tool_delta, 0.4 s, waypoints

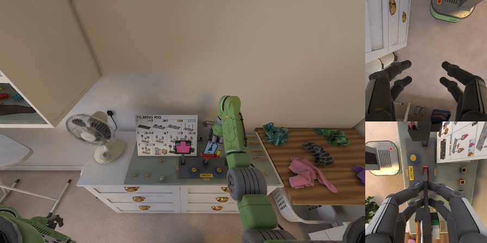R 173 614 477, -11 99 1, 1 -1 100, 2, tips 18 -9 146, 18 9 146, -18 9 146, -18 -9 146. L -548 752 80, 0 100 0, 16 0 -99, 59, tips 18 38 146, 18 -37 147, -18 -37 147, -18 37 147. Base. Camera 890, 0 70 72, 100 0 0

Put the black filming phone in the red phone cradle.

R500500513500500500498t500521489i501471483m500470482r500530482 L500500500500500500499t500500500i500500500m500500500r500500500 B500500500
